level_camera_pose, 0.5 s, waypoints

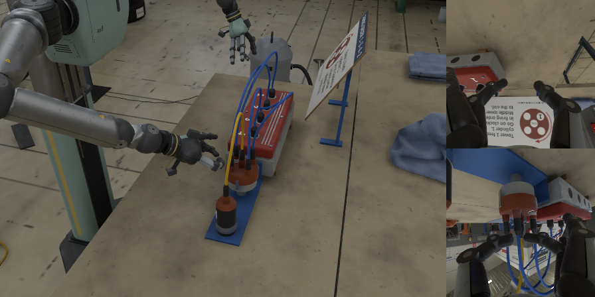R -17 717 945, 78 52 34, -39 -1 92, 14, tips 0 -19 128, 23 78 145, 0 12 130, -23 78 145. L 102 679 1585, 41 88 -24, 49 0 87, 45, tips 0 32 145, 23 -103 129, 0 -31 146, -23 -100 131. Base. Camera 1682, -1 59 81, 100 1 0
R496679486578552534461499592014t500500500i500500500m500500500r500500500 L526670646541588476549500587045t500500500i500500500m500500500r500500500 B500500500

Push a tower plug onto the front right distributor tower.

R469672486578552534461498592051t500484504i500524485m500521502r500523485 L525670646541588476549500587046r500497497
